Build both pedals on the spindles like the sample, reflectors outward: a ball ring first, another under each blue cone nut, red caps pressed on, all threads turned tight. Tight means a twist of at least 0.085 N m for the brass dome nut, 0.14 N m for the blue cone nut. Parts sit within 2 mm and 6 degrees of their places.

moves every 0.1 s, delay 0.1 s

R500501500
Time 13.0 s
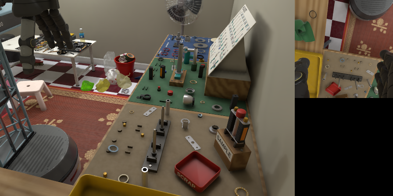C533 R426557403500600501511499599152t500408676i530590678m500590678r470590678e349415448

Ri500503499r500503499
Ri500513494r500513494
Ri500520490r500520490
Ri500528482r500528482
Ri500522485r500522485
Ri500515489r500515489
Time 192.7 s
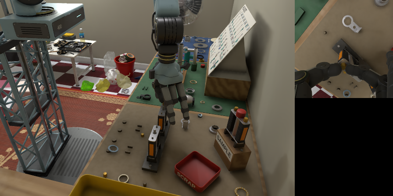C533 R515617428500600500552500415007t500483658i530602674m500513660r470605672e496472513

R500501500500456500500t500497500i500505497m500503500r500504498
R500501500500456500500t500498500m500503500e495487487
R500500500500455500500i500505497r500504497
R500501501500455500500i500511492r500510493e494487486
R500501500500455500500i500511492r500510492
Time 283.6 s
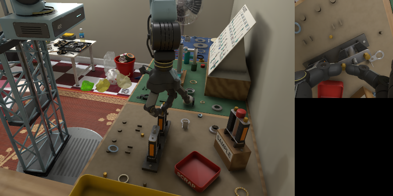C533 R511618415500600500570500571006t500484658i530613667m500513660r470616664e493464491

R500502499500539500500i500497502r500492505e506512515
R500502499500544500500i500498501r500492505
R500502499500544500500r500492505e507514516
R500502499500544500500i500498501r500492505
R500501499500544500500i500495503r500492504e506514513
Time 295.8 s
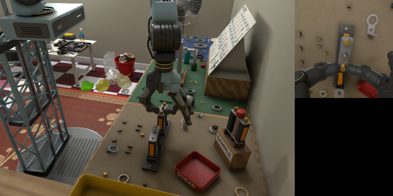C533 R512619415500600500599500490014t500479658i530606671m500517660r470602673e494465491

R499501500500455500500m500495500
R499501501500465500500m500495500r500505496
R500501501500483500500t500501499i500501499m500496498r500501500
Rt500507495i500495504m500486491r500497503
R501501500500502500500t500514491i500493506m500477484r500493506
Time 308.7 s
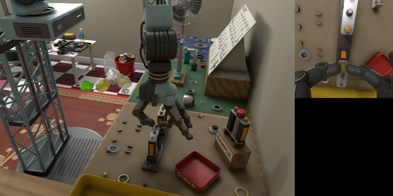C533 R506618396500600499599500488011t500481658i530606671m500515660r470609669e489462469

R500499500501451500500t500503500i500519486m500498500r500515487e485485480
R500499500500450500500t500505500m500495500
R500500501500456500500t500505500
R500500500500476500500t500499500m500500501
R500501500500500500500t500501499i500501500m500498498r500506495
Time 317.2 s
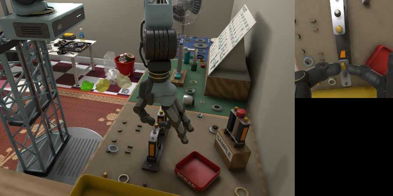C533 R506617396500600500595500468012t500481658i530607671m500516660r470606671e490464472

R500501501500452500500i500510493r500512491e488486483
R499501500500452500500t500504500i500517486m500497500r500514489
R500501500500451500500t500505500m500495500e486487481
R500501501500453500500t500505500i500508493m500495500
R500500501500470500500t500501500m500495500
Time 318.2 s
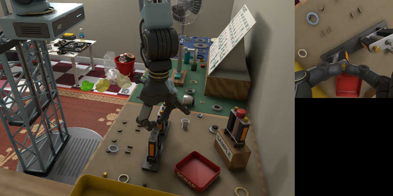C533 R506617396500600500574500568006t500484658i530616664m500513660r470620661e481455459

R500501500500511500500i500495504r500491507e504502507
R500501500500531500500i500498501r500492505
R500502500500545500500r500493505e513511520
R500501499500549500500
R500501499500549500500i500496503r500495503e514513521
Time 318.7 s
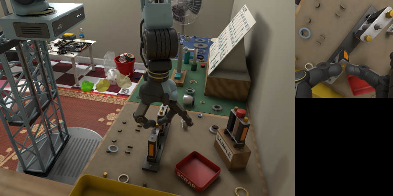C533 R506617396500600500596500527006t500484658i530608670m500513660r470608670e485458464

R500501499500548500500i500494504r500498501
R500501499500547500500i500495503e513514521
R499501499500546500500i500501499r500498501
R499501499500546500500i500501499
R499501499500545500500i500499500r500497502e509513516
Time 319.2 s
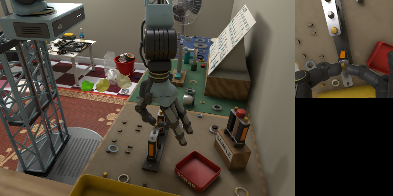C533 R507617396500600500587500450006t500484658i530604673m500513660r470605672e492465474

R499501499499545500500
R499502500499545500500i500496502r500498501
R499502500500544500500i500496502m500493496r500499500e508512513
R499501499500522500500t500502499i500499501m500496498r500501500
R500501500500486500500t500499500i500502499m500500501
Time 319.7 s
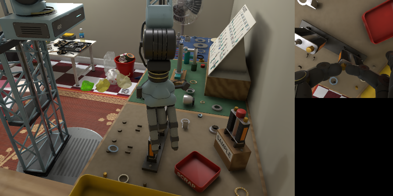C533 R506617395500600500517500401006t500484658i530600674m500513660r470601674e496472482

R500501500500462500500m500501500e493488489
R499501499500455500500
R500502501500455500500t500498500m500502500e491487487
R501501501500455500500t500498500m500503500
R500501501500454500500t500498500
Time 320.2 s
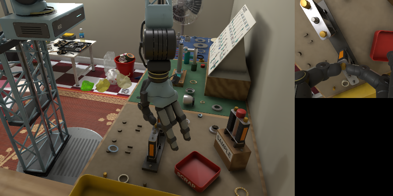C533 R506617395500600500570500428008t500483658i530603673m500514660r470603673e493468477

R500500500500453500500i500505497r500505497e489485484
R499500500500453500500i500513491r500511492
R501501501500452500500i500515490
R500501500500452500500t500503500i500517487m500498500r500517486e488487483
R499501500500451500500t500505500m500495500
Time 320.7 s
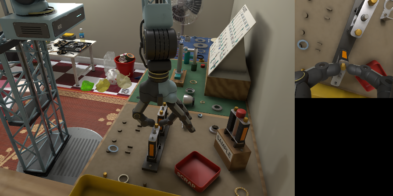C533 R506617396500600500599500516012t500481658i530616664m500517660r470612667e487460467

R500501501500451500500m500495500r500510492
R500501500500465500500t500501500m500495500
R500501500500487500500m500498499
R500502501500514500500t500502498i500497503m500495496r500497502e505504509
R500501500500536500500t500503498i500493506m500494496r500493506
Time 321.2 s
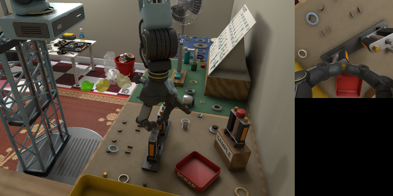C533 R506617396500600500576500565006t500483658i530624657m500513661r470625657e482455459

R500501499500547500500t500504497r500493506
R500501499500550500500t500505498i500492506m500493497r500492506e515513522
R500501499500549500500i500492506r500492506
R500502500500548500500i500492506r500492506
R500502499500547500500t500505497i500492505r500492505e512514519
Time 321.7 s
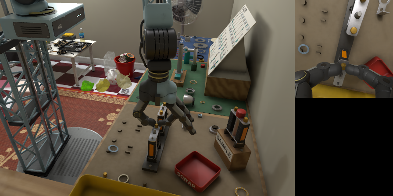C533 R507617396500600500599500486005t500484658i530614666m500512660r470614666e488461469

R499502499500546500500i500492505r500492505
R500502500500545500500i500492505r500492505e511515518
R499501500500545500500i500492505r500492505
R499502499500545500500
R499502500500545500500e508513513
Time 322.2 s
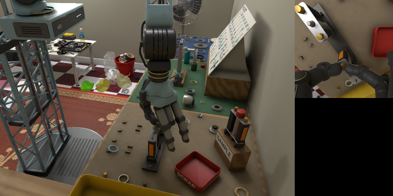C533 R506617395500600500555500417005t500484658i530602674m500513660r470602673e494469478

R499501499500541500500t500504497i500499500m500494497
R499502500500511500500t500502499i500501499m500498499r500501499e502504505
R500502500500477500500t500499500m500501500r500502499
R500501500500459500500
R500501500500454500500t500498500i500501500m500501500e491484487
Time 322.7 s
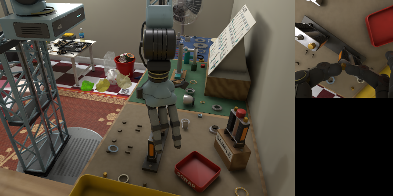C533 R506617395500600500539500408006t500484658i530601674m500513660r470601674e496472481

R500501500500454500500m500502500
R500501501500454500500t500497500m500503500e491486486
R500501500500454500500t500498500i500501499r500501499
R500501500500454500500t500499500i500512492r500512492
R500501500500453500500i500517488r500517488e488486484
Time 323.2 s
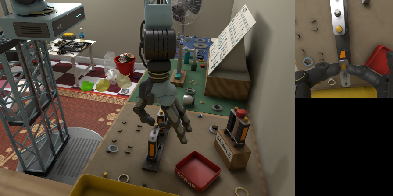C533 R506617396500600500592500460011t500481658i530602674m500516660r470602674e491465473

R500500501500452500500i500515489r500515489
R500501501500451501500t500504500i500514489m500497500r500514489
R500500500500451500500t500505500m500495500e487487482
R500501500500454500500t500505500
R500501501500470500500t500504500m500495500
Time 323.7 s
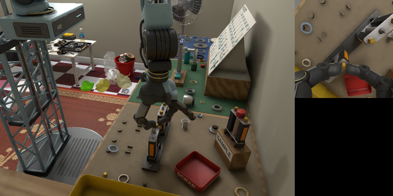C533 R506617396500600500584500554006t500484658i530623658m500514660r470624658e485458463

Rt500500499m500498499r500500501
Rt500502497i500495504m500495496r500495504
Rt500504496i500493506m500492495r500493506
Ri500492506m500493496r500490508
Rt500506497i500492506r500493505
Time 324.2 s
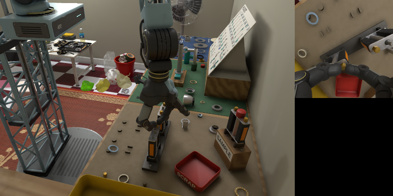C533 R506617396500600500573500568006t500483658i530621660m500513660r470618663e482456460

R500501499500511500500i500492506r500495503
R500501499500531500500i500492505r500498501
R500502499500545500500i500492505r500501499e513511520
R500502500500549500500t500505497i500492505m500492496r500503498
R500502500500549500500i500492505e514514522
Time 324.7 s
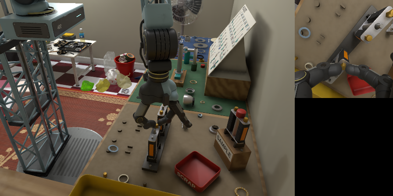C533 R506617396500600500596500527006t500484658i530608669m500513660r470604673e486459465

R500502499500548500500i500492505
R500502499500547500500i500492504
R499502499500547500500e511514518
R499502499500546500500
R499502500500545500500i500497501
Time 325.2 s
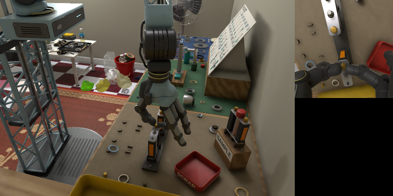C533 R506617395500600500582500443006t500484658i530597675m500513660r470604673e492466474

R499502500500545500500e509513515
R499501499500545500500
R500502500500544500500r500504497e508513514
R500502500500522500500t500502499m500496499r500502499
R500502500500486500500t500499500m500499500r500501500
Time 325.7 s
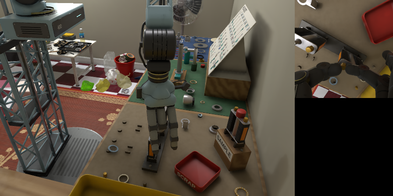C533 R506617395500600500517500401006t500484658i530595676m500513660r470604673e497473482

R499501500500462500500m500501500e494489491
R500501500500455500500t500499500
R501502501500455500500t500498500m500502500r500500501
R500501500500455500500i500502499m500503500r500501499e490485486
R500500500500454500500t500498500m500503500
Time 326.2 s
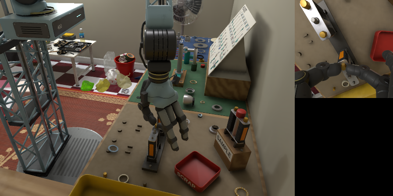C533 R506618395500600500575500434009t500482658i530594676m500514660r470605672e494469477

R500501501500453500500t500499500i500509496r500505497
R500500501500453500500i500518490m500501500r500512492e489485485
R499501500500454500500i500520488r500519487
R500501501500454500500t500502500i500522485m500498500r500519485
R500501500500453500500t500505500m500495500e487487483
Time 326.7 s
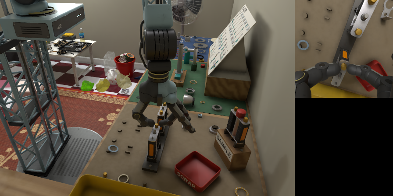C533 R506618396500600500599500514012t500481658i530613666m500517660r470615665e488461469

R500500500500452500500m500495500
R500501501500463500500t500505500m500495500
R500501500500483500500t500500499m500498499
R500502500500508500500t500501498i500497502m500496497r500497503
R500502500500531500500t500502497i500493506m500495496r500493506e511508515
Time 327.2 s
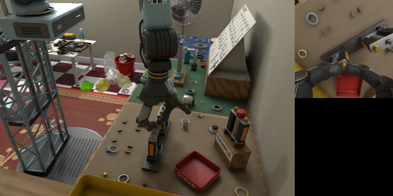C533 R506617396500600500574500567006t500484659i530624657m500514661r470625657e482456460

R500502500500544500500t500503498i500493506m500494497r500493506
R500501500500548500500i500492506r500493506
R500501499500549500500t500504498i500492506r500492506e513514521
R500501499500548500500i500492506m500493497r500492506
R500502500500547500500t500505498i500492505e512514520
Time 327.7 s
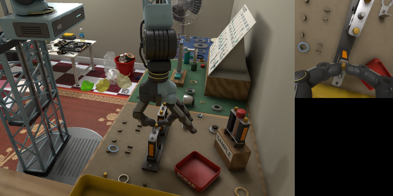C533 R506617396500600500600500491005t500484658i530613666m500513660r470614666e489462469

R499501499500547500500i500492505r500493504
R499501499500546500500i500492505r500494504
R500502499500545500500i500492505m500492496r500494503e509513515
R499502499500545500500i500493504r500494503
R499502500500545500500e509515515
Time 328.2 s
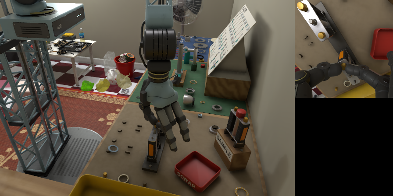C533 R506617395500600500566500424005t500484658i530603673m500513660r470606671e494469478

R499502499500544500500m500493496r500495503
R499502500500521500500t500502499i500501500m500496499r500499501
R500502500500486500500t500499500i500502499m500500501r500502499e497495497
R499501500500463500500m500501500
R500502500500455500500t500499500
